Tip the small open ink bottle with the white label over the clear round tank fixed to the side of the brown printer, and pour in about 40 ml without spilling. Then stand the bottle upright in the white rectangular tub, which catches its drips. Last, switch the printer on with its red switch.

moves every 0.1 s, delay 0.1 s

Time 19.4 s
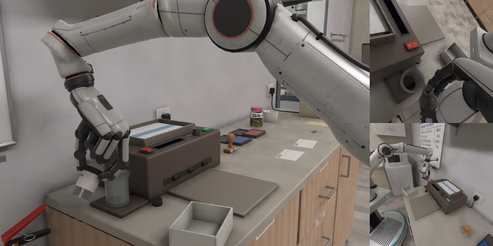C512 R448570436461592496591537480037t521536676i534595678m508594678r486561580l469560573e527491382

R504502502486501510500
R504501503486500510500
R504500503487499510500
R503500502490499508500
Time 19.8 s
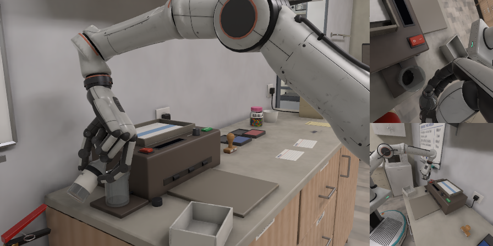C512 R448571436449583479585545472037t521536676i534595678m508594678r486561580l469560573e531491388

R503500501492500506500
hold
hold
hold
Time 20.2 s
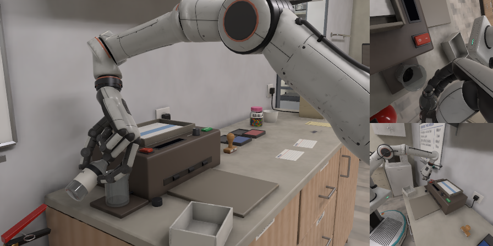C512 R448571436446580474583547470037t521536676i534595678m508594678r486561580l469560573e533491391

hold
R501497500498500502500
R501496501495501505500
R503497502492501507500
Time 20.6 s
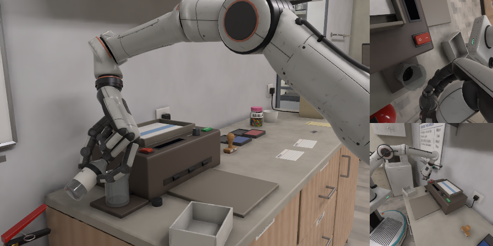C512 R448570437443577472581548467037t521536676i534595678m508594678r486561580l469560573e534492392

R503499502490500507500
R503499502490500507500
R503498502490500508500
R504498501490500508500
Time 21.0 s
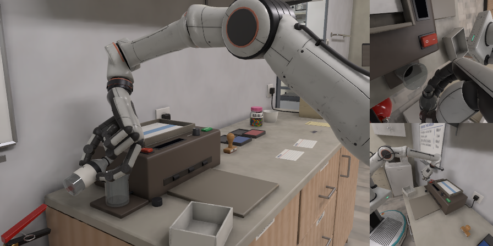C512 R448569437435566461576551460037t521536676i534595678m508594678r486561580l469560573e536494397

R503498501490500508500
R503497501492500507500
R503497501493500505500
R502496500494500504500
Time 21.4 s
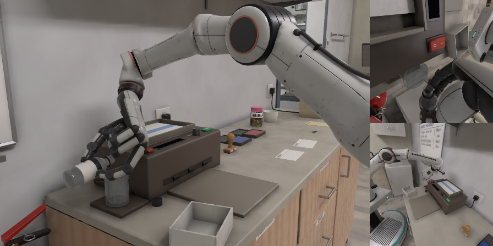C512 R449568438429553453571553452037t521536676i534595678m508594678r486561580l469560573e537497401

R501497500495500504500
R502498500496500504500
R502498500497500503500
R502498500497500502500
